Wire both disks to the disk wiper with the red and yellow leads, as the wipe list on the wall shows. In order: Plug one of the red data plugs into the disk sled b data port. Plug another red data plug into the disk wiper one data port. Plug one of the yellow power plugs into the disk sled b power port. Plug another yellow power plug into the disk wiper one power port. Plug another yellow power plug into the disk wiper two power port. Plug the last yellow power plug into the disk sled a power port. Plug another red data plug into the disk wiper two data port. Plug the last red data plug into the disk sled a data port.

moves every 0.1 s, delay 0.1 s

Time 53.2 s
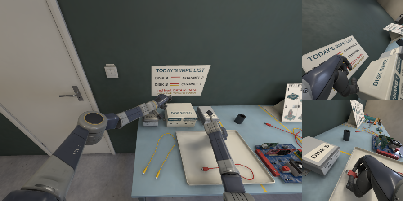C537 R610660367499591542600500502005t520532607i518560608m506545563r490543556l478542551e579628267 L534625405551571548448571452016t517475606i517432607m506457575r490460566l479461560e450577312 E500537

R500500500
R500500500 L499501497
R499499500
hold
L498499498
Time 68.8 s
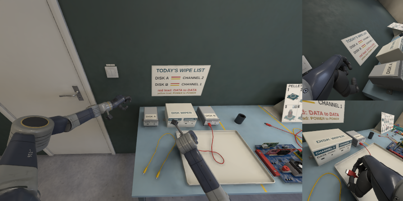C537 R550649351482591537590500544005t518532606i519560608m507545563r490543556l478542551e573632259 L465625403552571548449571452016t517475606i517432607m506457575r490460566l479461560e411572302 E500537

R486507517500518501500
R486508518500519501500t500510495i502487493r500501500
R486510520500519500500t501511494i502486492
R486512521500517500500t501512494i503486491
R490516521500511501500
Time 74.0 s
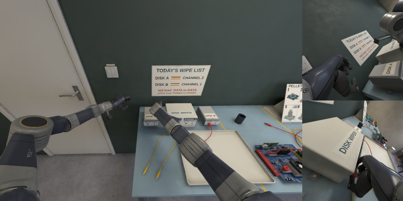C537 R541659382503599512600498498004t516533606i521560608m507545563r490543556l478542551e543596304 L465624403552570548449571452016t517475606i517432607m506457575r490460566l479461560e411571302 E500537

R500498501500500500500t503517490i501480486
Rt504520488i502478484
Rt505522486i503476482
Rt506523485i505475481
R500499501501502500500
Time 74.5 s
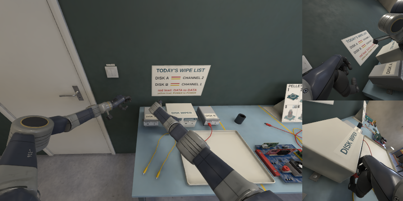C537 R541659382503599512600497498004t515533606i519560609m507545563r490543556l478542551e542595305 L465625403552570548449571452016t517475606i517432607m506457575r490460566l479461560e411571302 E500537

R500499503503504500500
hold
hold
hold
hold
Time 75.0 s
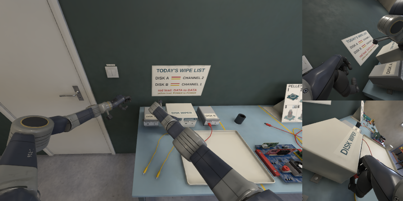C537 R541659383504599514600497494005t515533607i518560609m507545563r490543556l478542551e538591306 L465625404552570548449571452016t517475606i517432607m506457575r490460566l479461560e411571302 E500537

R501498501
R501498502501499501500
hold
R501498500500499500500
R501498500500499500500
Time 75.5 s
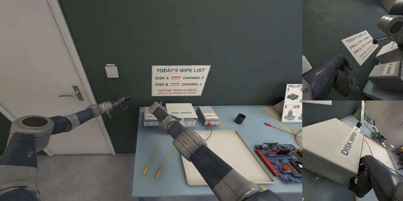C537 R541659383503599514600498495005t515533607i518560609m507545563r490543556l478542551e538591306 L465625404552570548449571452016t517475606i517432607m506457575r490460566l479461560e411571302 E500537

hold
hold
hold
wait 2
R501498499t504513493i503486492
R501498497t501500500i500499500
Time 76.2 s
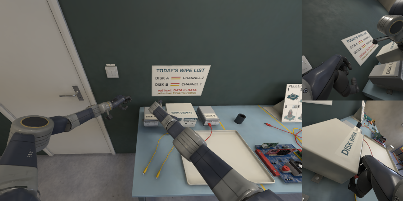C537 R541659383503599514600498495005t515533607i518560609m507545563r490543556l478542551e538591306 L465625403552570548449571452016t517475606i517432607m506457575r490460566l479461560e411571302 E500537

R501498496t499498500i499501500
R501498495t499496501i498503500
R501499494t499496500i499504499
Rt500495500i499507499m500499503r500499502l500499501
R502499496t501497499m500499507r500496504l501497503
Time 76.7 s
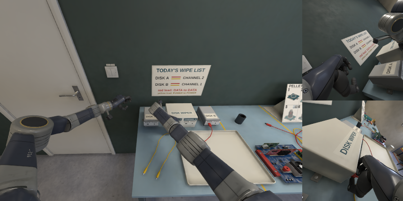C537 R540659382503599514600498495011t515529607i517564609m507545563r490543556l478542551e542595304 L465625403552571548449571452016t517475606i517432607m506457575r490460566l479461560e411571301 E500537

Rt502499499i500503499m500498507r500499505l500499504
Ri500500499m500499507r500499503l501499503
Rm500500505r500501505l501499506
Rt501498500i500501500 L500498497
R501498496 L496493490500495500500
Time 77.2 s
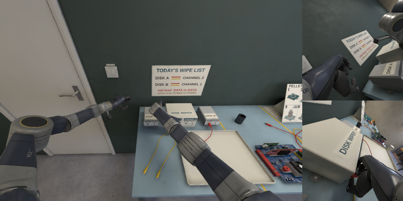C537 R541659381503599514600498495014t517527606i517568608m507543573r490541563l479539557e543596304 L465625403552571548449571452016t517475606i517432607m506457575r490460566l479461560e411571301 E500537

R501498494t500499500m500500501r500500502 L491487481500490500500
R501498494 L489484476500489501500
R501499495r500499501 L489484476499489501500
R502499496r500499501 L490486478499488500500
R502496496 L491486478499488500500
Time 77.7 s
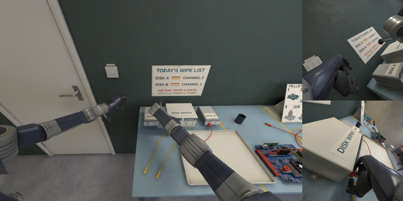C537 R541659380503599514600498495015t517526606i517569608m506543574r490541565l479539559e544598303 L459618394542571556458570442016t517475606i517432607m506457575r490460566l479461560e396569289 E500537

R502489495 L491487478499489501500
R501481492 L491487478500489501500
R501469487 L491488478500489500500
R503459483500498499500e520505498 L490490478499489500500
R507461484501492496500 L490492478499488501500
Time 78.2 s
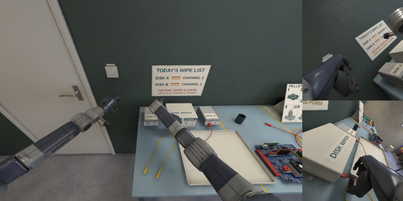C537 R541648376503599515600498496015t517526606i517569608m506543574r490540566l479539559e550602302 L453611382528572563471569434016t517475606i517431607m506457575r490460566l479461560e389590268 E500537

R511469486501487494500 L490493478499488501500
R513478488501485493500 L489495479499488501500
R512483491502485492500 L489496479500488500500
R511486492502485492500 L490498479500489500500
R512487492502485492500 L490499479499489500500
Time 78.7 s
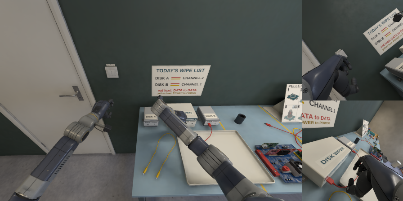C537 R547633370512597520596484523015t517526606i517569608m506543574r490540566l479539559e565609296 L445609370511573567488568428016t517475606i517431607m506457575r490460566l479461560e402618251 E500537

R512488492502485492500 L490498479499488500500
R512488493501485492500e524505490 L490498479499488501500
R512488493502484492500e524504489 L490499479499489501500
R512489493502484492500e524505487 L490499481499489500500
R512489492502485493500 L494499488
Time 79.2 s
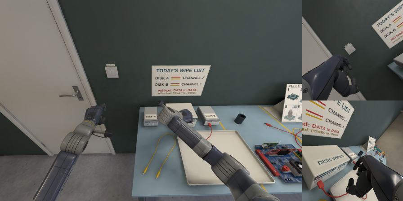C537 R553627367519594527583470547015t517526606i517569608m506543574r490540566l479539559e575612291 L438608360497574567503567426016t517475606i517431607m506457575r490460566l479461560e413627244 E500537

R512488492503485493500 L499499495500498500500
R512488493503485493500
R512489493504485493500
R512489492504484493500
R513488492504484494500e525502474
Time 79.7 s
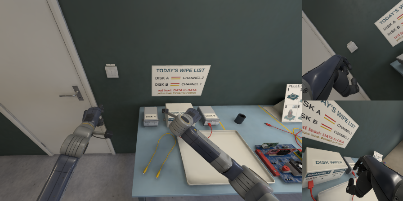C537 R560620363522589540558455568015t517526606i517569608m506543574r490540566l479539559e591616278 L437608358495574567506567426016t517475606i517431607m506457575r490460566l479461560e417629242 E500537

R513488492505485495500e525501472
R512489492506485495500e523502468
R512489492506484495500e522501465 L500500499
R513488492506484495500e522498464
R513489492507485496500e521496463
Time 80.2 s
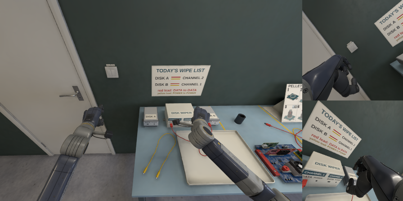C537 R566614360517583554533444576015t517526606i517569608m506543574r490540566l479539559e601616264 L437608358495574567506567426016t517475606i517431607m506457575r490460566l479461560e417629242 E500537

R513489493507485496500
R513489493507484496500
R512489493506485496500
R507493494504491498500
hold
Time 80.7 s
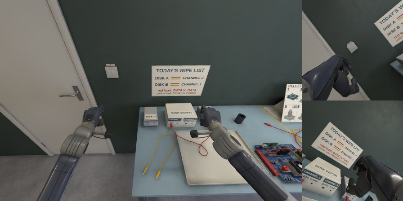C537 R573608358507574566508433574015t517526606i517569608m506543574r490540566l479539559e612611245 L437608358495574567506567426016t517475606i517431607m506457575r490460566l479461560e417629242 E500537

hold
hold
hold
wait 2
R499499499
hold
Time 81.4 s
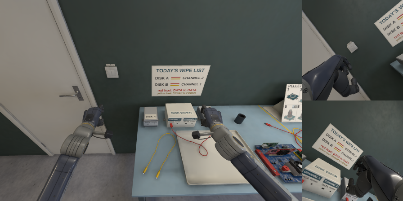C537 R572608357506574567507433574015t517526606i517569608m506543574r490540566l479539559e613610243 L437608358495574567506567426016t517475606i517431607m506457575r490460566l479461560e417629242 E500537

hold
hold
B501497501
B502486504
B504475507
B504473508
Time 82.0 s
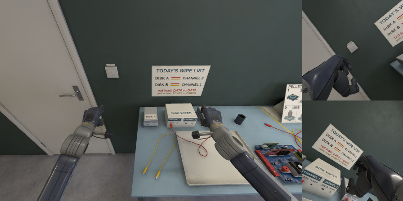C537 R573608358506574567507433574015t517526606i517569608m506543574r490540566l479539559e615610243 L438608359495574567506567426016t517475606i517431607m506457575r490460566l479461560e419629243 E500537

B503482505
hold
hold
hold
L496500498500500500500
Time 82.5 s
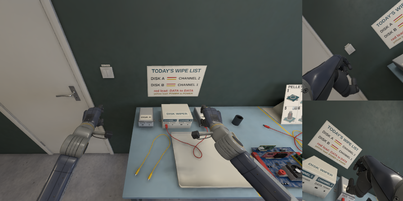C537 R571608357506574567507433574015t517526606i517569608m507543574r490540566l479539559e612610243 L437608358495574567506567426016t517475606i517431607m506457575r490460566l479461560e416629242 E500537

hold
hold
hold
hold
hold
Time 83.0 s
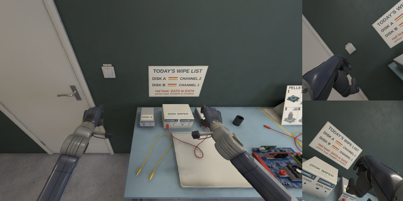C537 R572608357506574567507433574015t517526606i517569608m506543574r490540566l479539559e612610243 L437608358494574567505567426016t517475606i517431607m506457575r490460566l479461560e416629242 E500537

R496500497499499500500i500499500
R486506492496494501500t500502500i500498500
R474511486492488501500t501506498i501494498m500500498r500500498l500501498
R468514484490485501500t500502499i500498499m500501500r500500499l500501500
R466514484489484502500t501506498i501494498m500500498r500500498l500501499e517473511
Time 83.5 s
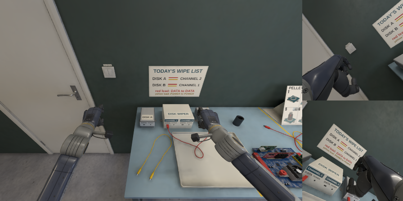C537 R566611354499578562501438578012t517527606i517566607m507543574r490540566l479539559e616607243 L437608358495574567506567426016t517475606i517431607m506457575r490460566l479461560e417629242 E500537

R465514483489484502500t500498501i500502501m500500501r500500501l500500501e516471514
R466514483489485502500e513472517
R466514484490485502500e511473520
R467515484490484501500e508472524
R467515484489484501500
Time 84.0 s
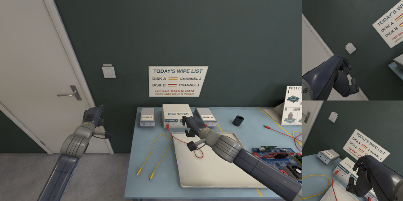C537 R546620345481589542478454586012t517528606i518566607m507543574r490540566l478539559e623593251 L437608358495574567506567426016t517475606i517431607m506457575r490460566l479461560e417629242 E500537

R466514484489485502500
R465514485490485502500
R465515485490484502500
R465515484489484502500
R466515484489485502500e484467542
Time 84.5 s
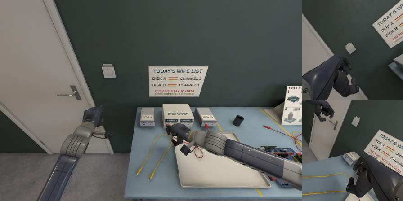C537 R527628336469594516453471583012t517528606i518566607m507543574r490540566l478539559e623579268 L437608358495574567506567426016t517475606i517431607m506457575r490460566l479461560e417629242 E500537

R466516484490485502500e478464544
R466517484490485501500e469460548
R469517486491486500500e463463544
R473517489492489500500e469489531
R474520489493490499500
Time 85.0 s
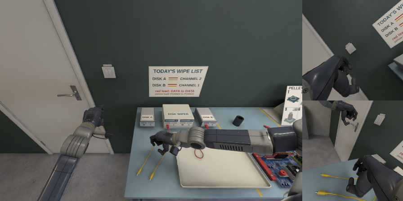C537 R508638327467594488431485570012t517528606i518566607m507543574r490540566l478539559e609559291 L437608358495574567506567426016t517475606i517431607m506457575r490460566l479461560e417629242 E500537

R471527485492487498500
R469531484491485497500
R471530486492486497500
R478523489494490498500e475528509
R489512494497495499500
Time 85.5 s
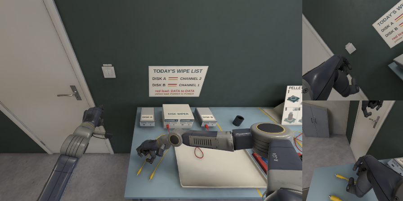C537 R493653319477591467415498553012t517528606i518566607m507543574r490540566l478539559e596579300 L437608358495574567506567426016t517475606i517431607m506457575r490460566l479461560e417629242 E500537

hold
R501499499
hold
hold
hold
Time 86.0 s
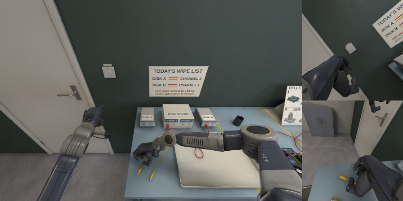C537 R490656318479591463413500549012t517528606i518566607m507543574r490540566l478539559e592582301 L437608358495574567506567426016t517475606i517431607m506457575r490460566l479461560e417629242 E500537

R501500500
hold
hold
R499509494
R497518489500501500500
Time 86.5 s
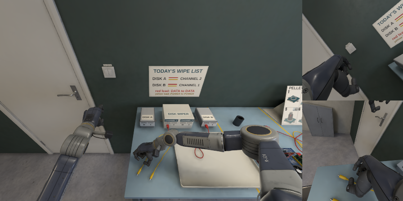C537 R490657318479591463413500549012t517528606i518566607m507543574r490540566l478539559e593582301 L437608358495574567506567426016t517475606i517431607m506457575r490460566l479461560e418629242 E500537

R496521487
R495520489e493508501
R496517491500501500500e493507501
R497513493
R498509495
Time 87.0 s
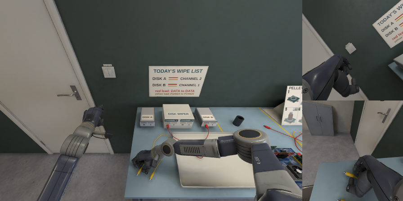C537 R488667313479591463414500551012t517528606i518566607m507543574r490540566l478539559e590587301 L437608358495574567506567426016t517475606i517431607m506457575r490460566l479461560e418629242 E500537

R499507496
R500504497
hold
hold
Rt500504501i500496501
hold
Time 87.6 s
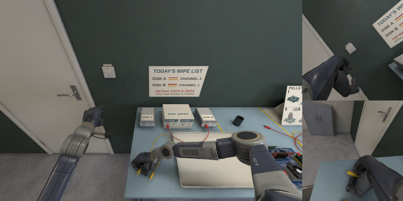C537 R487670312478591463414500551012t518528606i518566607m507543574r490540566l478539559e589589301 L437608358495574567506567426016t517475606i517431607m506457575r490460566l479461560e418629242 E500537

R500502498i500496501
Rt500503500i501495500
Ri500495500
R501502499i500495500
Rt499502500i500495500
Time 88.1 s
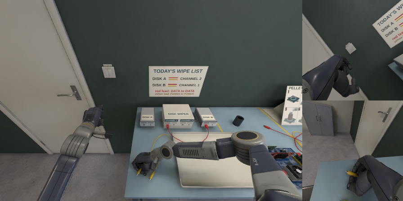C537 R487670312478591464414500551003t518533606i518559607m507543574r490540566l478539559e588589301 L437608358495574567506567426016t517475606i517431607m506457575r490460566l479461560e418629242 E500537

Rt499503500
Rt499499500i500500501
Rt500502499i501498499m500500499
Rt500504497i501495497m500500497r500500497l501500497
R501502498t500507497i501494496
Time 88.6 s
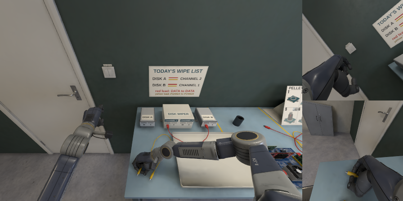C537 R487670312478591464414500551001t518534606i519557607m507543573r490540566l478539559e589589301 L437608358495574567506567426016t517475606i517431607m506457575r490460566l479461560e418629242 E500537

Ri501494497m500500497r500500497
Rt500506498i501493498m500500497r500500497l501500498
Rm500500497l500500498
Rm500500497r500500497l500500498
Rm500500497r500500497l500500498
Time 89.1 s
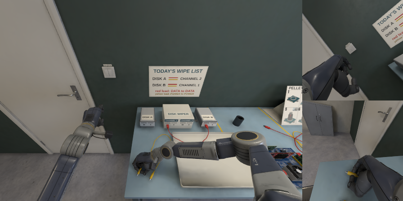C537 R487670312478591464414500551000t518535605i519556607m507543568r490540561l479540555e589589301 L437608358495574567506567426016t517475606i517431607m506457575r490460566l479461560e418629242 E500537

Rt501510495i502491495m500500497l500501498e502508495
Rt501512494i502489494m500500497r500501498l500501498e506520487
Rt501513494i502488494r500501498l500501498e507530480
Ri501488493m500501498e505533477
Rr500501499l500501499e502533475
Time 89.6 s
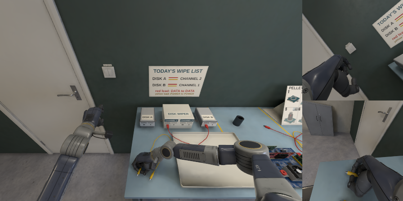C537 R487670312478590463414500551000t518535605i520556607m507544564r490541557l478541552e590596296 L437608358495574567506567426016t517475606i517431607m506457575r490460566l479461560e417629242 E500537

Rm500501499e499534473
Re495533472
Rr499501499e492532472
Re488531472
Re485529472
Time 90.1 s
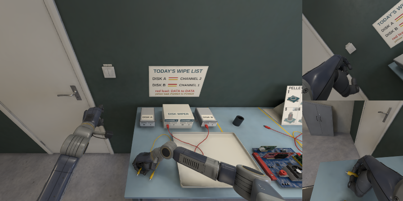C537 R487670312478591464414500551000t518535606i519555607m507545563r490542556l478542551e589614282 L437608358495574567506567426016t517475606i517431607m506457575r490460566l479461560e417629242 E500537

Re482526473
Re480523474
R501500499e479520476
R502484500500500500500e484513484
R503463501499501501500t502512494r500501500
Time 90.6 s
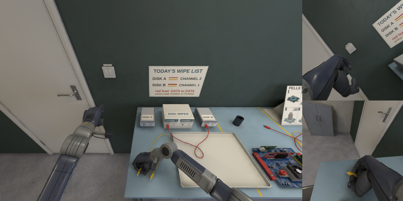C537 R487669312478590463414500551000t518535606i519556607m507545563r490542556l478542551e580627268 L437608358495574567506567426016t517475606i517431607m506457575r490460566l479461560e418629242 E500537

R505451504497505502500t502510495i502490494
R508450506495508504500t502508497i502492496
R510451509493510506500t501509496i502491495
R512451510492511507500t501511495i502489494
R512451510491512508500t501512494i501488493e509493507
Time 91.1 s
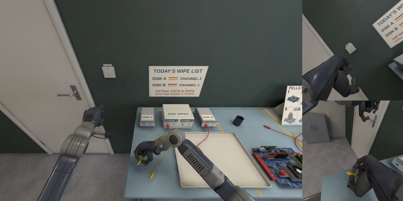C537 R491643315467585460422499562000t518535606i520556608m507545563r490543556l478542551e580626269 L437608358495574567506567426016t517475606i517431607m506457575r490460566l479461560e418629242 E500537

R512452510491512509500i501488493e509493508
R512453510492512509500t502511494i500489493e507494506
R512453509492512510500t502510495i499491494r500501499e506495505
R511454507493511511500e505495503
R511455507493511512500t502511494i502490494e505496502
